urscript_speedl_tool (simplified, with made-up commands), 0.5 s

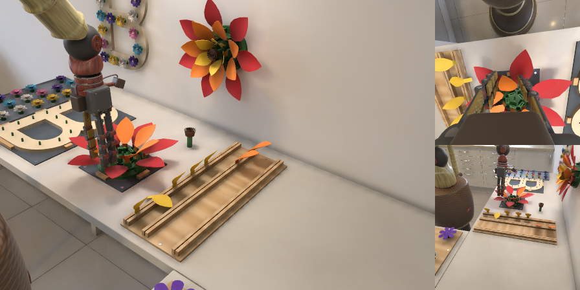R -260 573 893, 8 99 -10, -77 13 63, 49. Base. Camera 647, 3 51 86, 100 -6 0

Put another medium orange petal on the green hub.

speedl(in_tool([0.001, 0.001, -0.002, 0.00, 0.00, 0.00]), a=5)
rq_move(151)
set_base([0.000, 0.000, 0.000])
